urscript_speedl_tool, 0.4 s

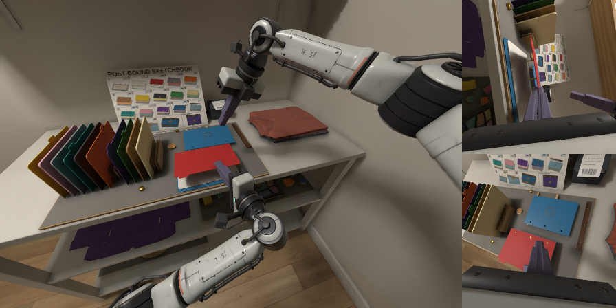R -29 262 471, -41 89 17, 85 31 44, 0. L -40 366 360, -47 14 87, -4 -99 14, 0. Base. Camera 438, 0 66 75, 100 0 0

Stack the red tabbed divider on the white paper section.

speedl(in_tool([0.000, 0.000, 0.000, 0.00, 0.00, 0.00]), a=5) # right
rq_move(255) # right
speedl(in_tool([-0.001, -0.015, 0.004, 0.00, 0.00, 0.00]), a=5) # left
rq_move(255) # left
set_base([0.000, 0.000, 0.000])
